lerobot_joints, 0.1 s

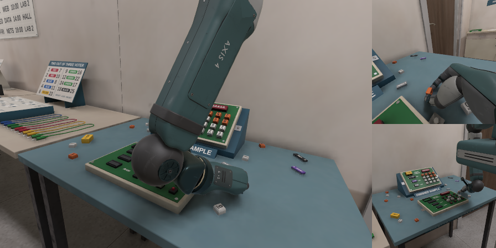R joints 25 92 115 -84 61, 443 -139 14, 69 26 -68, 35 -94 0, 7, tips 16 30 124, 16 60 126, 7 43 72. Torso joints 842. Base. Camera 63 -249 272, 82 50 -29, 53 -85 5
{"j1.pos": 25.2, "j2.pos": 91.9, "j3.pos": 114.9, "j4.pos": -84.1, "j5.pos": 61.1, "grip.pos": 7, "thumb_x.pos": 15.9, "thumb_y.pos": 30.0, "thumb_z.pos": 124.2, "index_x.pos": 15.8, "index_y.pos": 60.1, "index_z.pos": 125.5, "middle_x.pos": 6.6, "middle_y.pos": 43.3, "middle_z.pos": 71.6, "t1.pos": 842.3, "forward.pos": 0.0, "left.pos": 0.0, "turn_left.pos": 0.0}

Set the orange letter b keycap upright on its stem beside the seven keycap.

{"j1.pos": 25.4, "j2.pos": 92.8, "j3.pos": 114.2, "j4.pos": -85.0, "j5.pos": 61.3, "grip.pos": 3, "thumb_x.pos": 15.8, "thumb_y.pos": 32.2, "thumb_z.pos": 123.7, "index_x.pos": 16.1, "index_y.pos": 57.2, "index_z.pos": 124.8, "middle_x.pos": 6.6, "middle_y.pos": 43.2, "middle_z.pos": 72.0, "t1.pos": 842.2, "forward.pos": 0.0, "left.pos": 0.0, "turn_left.pos": 0.0}
